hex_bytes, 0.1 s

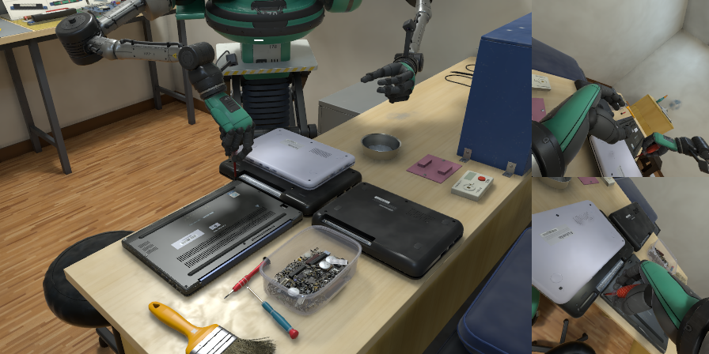R -81 494 933, -14 99 4, 83 14 -54, 9, tips 15 33 124, 24 58 125, 5 56 125, -10 43 56, -22 42 51. L 239 377 1042, -89 2 -46, -46 3 89, 42, tips 15 -18 124, 23 -75 126, 6 -75 125, -10 -40 66, -21 -39 60. Base. Camera 584, -1 51 86, 100 2 0

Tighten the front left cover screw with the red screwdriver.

7F57F980181280E824FE78008008008008008008008008008008008008008008008008008008008008008FE800800800800800800800800800800800800800800800800800800
